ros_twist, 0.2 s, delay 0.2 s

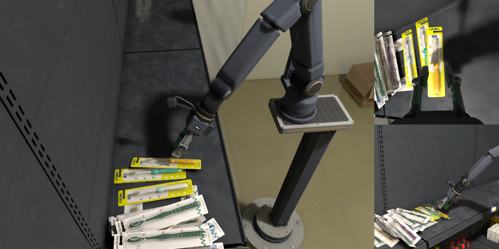R 544 168 58, 55 20 -81, -13 -94 -32, 38. Camera 562 737 769, -6 -68 -73, -100 9 0

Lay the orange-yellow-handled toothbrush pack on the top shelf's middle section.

twist: {linear: {x: 0.034, y: 0.011, z: -0.042}, angular: {x: 0.00, y: 0.00, z: 0.00}}
gripper: {position: 0.038}
